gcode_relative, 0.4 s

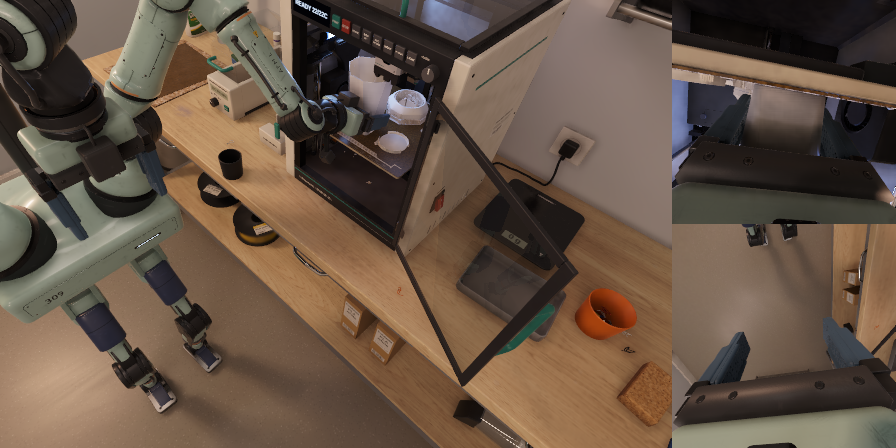R 296 26 1177, 0 0 -100, 0 100 0, 94. L 253 594 1026, 0 94 -34, -100 0 0, 81. Camera 700 -49 1558, -39 50 -77, 73 68 7

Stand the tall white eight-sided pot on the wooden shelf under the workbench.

T2 G91 G1 X0.0 Y0.0 Z0.5 A0.0 B0.0 C0.0 S75.9
